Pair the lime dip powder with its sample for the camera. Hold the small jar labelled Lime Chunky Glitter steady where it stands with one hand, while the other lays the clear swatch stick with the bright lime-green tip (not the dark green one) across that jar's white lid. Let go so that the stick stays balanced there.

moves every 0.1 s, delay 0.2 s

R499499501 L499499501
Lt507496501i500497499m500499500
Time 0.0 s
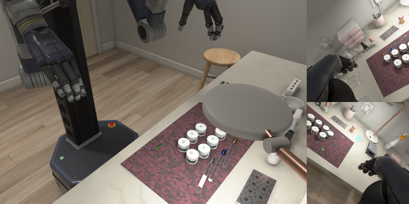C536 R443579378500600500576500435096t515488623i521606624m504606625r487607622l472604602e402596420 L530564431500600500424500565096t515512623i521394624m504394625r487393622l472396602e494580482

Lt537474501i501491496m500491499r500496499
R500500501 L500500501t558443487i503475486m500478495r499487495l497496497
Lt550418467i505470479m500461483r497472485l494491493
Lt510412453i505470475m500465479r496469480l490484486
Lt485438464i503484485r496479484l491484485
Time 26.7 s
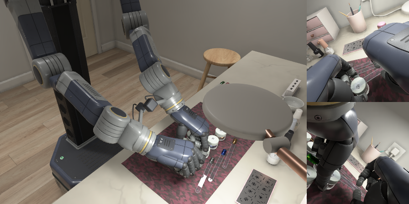C536 R521626349543590493587456478001t517534607i519556608m506545565r490542558l478541552e421586410 L524628364502596473408512537015t515474624i515431625m507456567r490459560l479460554e480570464

Rt500501499i500499499
Rt500499500i500501500
Rt500498500i500502500
Rt500496501i499504500
R500499502t500491500i499511500m500499503r500499502l500499502
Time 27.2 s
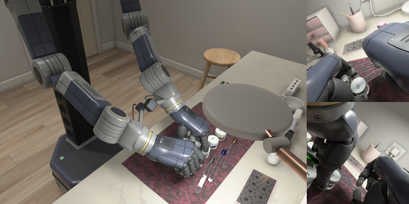C536 R521626349543590493587456478001t517534606i519556608m506545565r490542558l478541552e421586410 L524628363502596473408512537015t515474624i515431625m507456567r490459560l479460554e480570464

Rt500494500m500500506r500498504l500499504
Rm500500506r500497504l500499503
Rm500500506r500498504
Rr500500502l500500502
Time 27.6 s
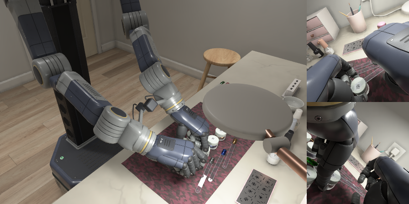C536 R521626349543590493587456478013t517527607i518566608m506544568r490541560l478540554e421586410 L524628363502596473408512537015t515474624i515431625m507456567r490459560l479460554e480570464

R499498500r500500502
R498494495r500500502
R496489488m500500501r500501503l501499503
R489487481
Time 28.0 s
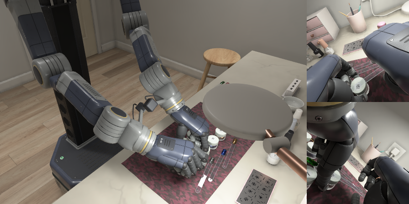C536 R521626349543590493587456478014t517527607i518568608m506544574r490540563l478540557e421586410 L524628364502596473408512537015t515474624i515431625m507456567r490459560l479460554e480570464

R483487477l501500501
R479488476l500500501
R477489476
R479490478
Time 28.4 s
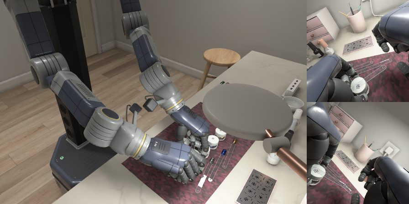C536 R517622341543590493587456478014t517527607i518568608m506544574r490540566l479539559e421584405 L524628364502596473408512537015t515474624i515431625m507456567r490459560l479460554e480570464

R482492483
R490495491
R497498498
hold
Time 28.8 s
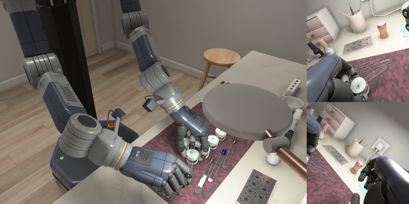C536 R508618331543590493587456478014t517526607i518568608m506544574r490541566l478539560e419582401 L524628363502596473408512537015t515474624i515431625m507456567r490459560l479460554e480570464

hold
Lt500497500i500502500
Lt499500500i500501500
Lt500502500i500499500
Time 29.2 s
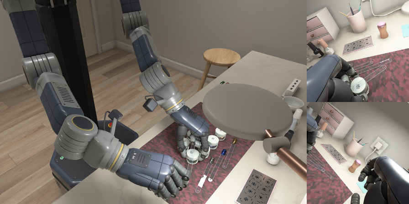C536 R507617330543590493587456478014t517526607i518568608m506544574r490541566l478539560e419582400 L524628364502596473408512537015t515474624i515431625m507456567r490459560l479460554e480570464

Lt500503500i500497500
Lt500504500i500496500
Lt500507500i500494500m500500502r500500502l500500501
Li500497500m500500504r500500503l500500502
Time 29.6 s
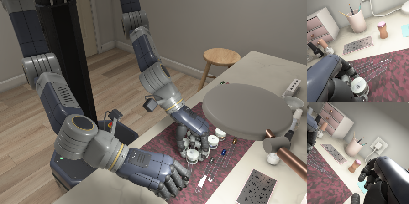C536 R507617330543590493587456478014t517526607i518568608m506544574r490541566l478539560e419582400 L524628363502596473408512537019t515477625i515428625m506456567r490459560l479460554e480570464

Li500498500m500500505r500500503l500500503
Lm500500504r500500503
Lm500500503l500500502
L500495502r500500502
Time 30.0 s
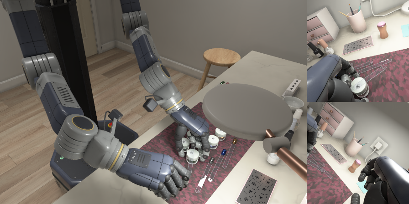C536 R507617330543590493587456478014t517526607i518568608m506544574r490541566l478539560e419582400 L524628363502596473408512537027t515483625i515424625m506457572r490459563l478460557e480570464

L500487502r500500502l500500501
L500479503m500500501l501500501
L499472505
L497469514
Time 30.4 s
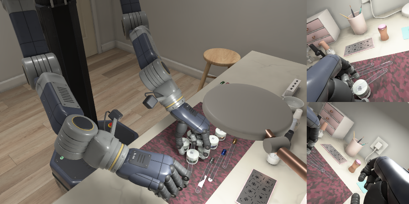C536 R507618330543590493587456478014t517526607i518568608m506544574r490541566l478539560e419582400 L524624364502596473408512537028t515483625i515424625m506457574r490459565l478460558e480570464

L493471529l500501501
L491475538
L490478540
L491480538
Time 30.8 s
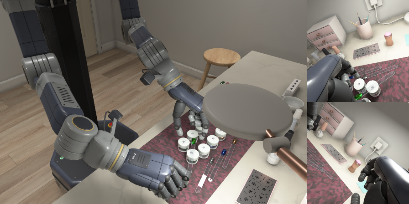C536 R507618330543590493587456478014t517526607i518568608m506544574r490541566l478539560e419582400 L522612372502596473408513537028t515483625i515424625m506457574r490459566l479461559e478577471

L492482534
L494484530
L495486526
L496491519
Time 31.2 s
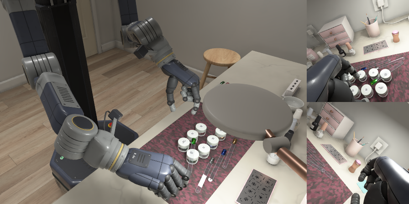C536 R507617330543590493587456478014t517526607i518568608m506544574r490541566l478539560e419582400 L518603387502596473408513537028t515483625i515424625m506457574r490459566l478461560e475587482

L498496509
hold
hold
hold
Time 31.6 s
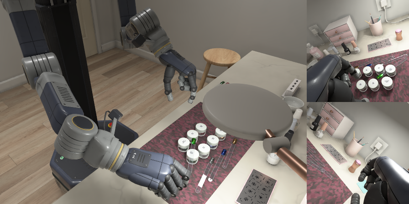C536 R507617330543590493587456478014t517526607i518568608m506544574r490541566l478539560e419581400 L517600393502596473408512537028t515483625i515424625m506457574r490459566l478461560e474589486

hold
L499499502
hold
hold
hold
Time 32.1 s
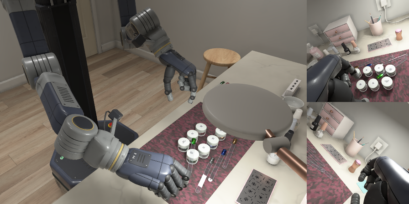C536 R507617330543590493587456478014t517526607i518568608m506544574r490541566l478539560e419582400 L517600393502596473408512537028t515483625i515424625m506457574r490459566l478461560e474589486

hold
hold
hold
hold
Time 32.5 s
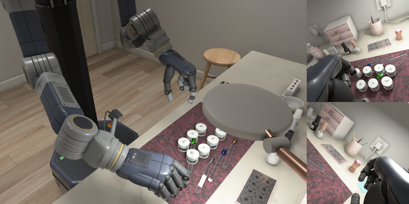C536 R507617330543590493587456478014t517526607i518568608m506544574r490541566l478539560e419582400 L516600393502596473408512537028t515483625i515424625m506457574r490459566l478461560e474589486

hold
hold
hold
hold
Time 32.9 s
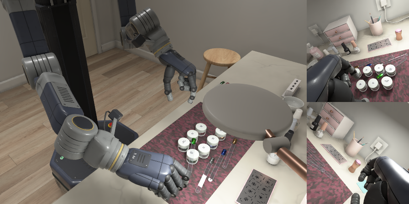C536 R507617330543590493587456478014t517526607i518568608m506544574r490541566l478539560e419582400 L516600393502596473408512537028t515483625i515424625m506457574r490459566l478461560e474589486

done
